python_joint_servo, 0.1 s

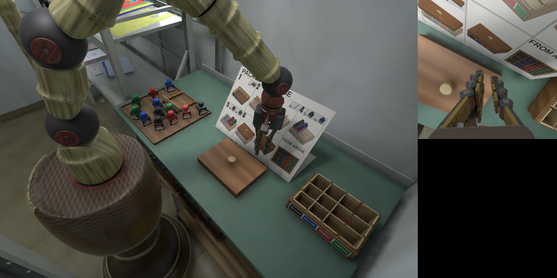R joints 11 16 31 90 -1 42 -61, 592 -110 114, 1 -1 -100, 77 -64 1, 13. Torso joints 259. Base. Camera 231 -543 715, 23 66 -72, 94 -35 -2
arm.servo_j([0.192, 0.271, 0.548, 1.569, -0.010, 0.740, -1.065])
arm.gripper.move(0.013)
torso.move(0.259)
base.move(0.000, 0.000, 0.000)

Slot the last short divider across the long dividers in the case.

arm.servo_j([0.113, 0.206, 0.574, 1.645, 0.003, 0.710, -1.100])
